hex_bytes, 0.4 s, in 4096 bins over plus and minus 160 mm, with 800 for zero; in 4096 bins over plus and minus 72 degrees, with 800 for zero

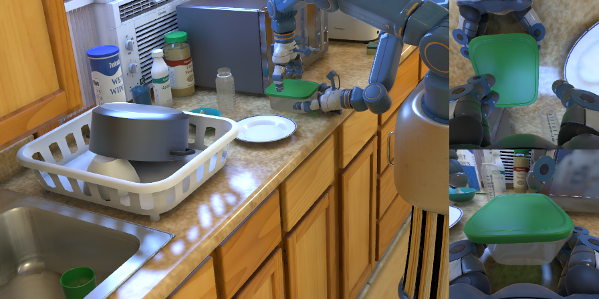R 194 743 1870, -85 14 51, 52 0 86, 92, tips 0 -57 116, 15 59 117, -15 56 117. L 132 664 1860, 2 100 4, -50 5 -87, 79, tips 0 52 117, 15 -49 119, -15 -50 118. Camera 771, -4 43 90, 100 8 0

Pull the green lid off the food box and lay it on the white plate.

80080080080080080054B8008008008008008008008008007EF6C485082280780000080088E7FD800778804800785803
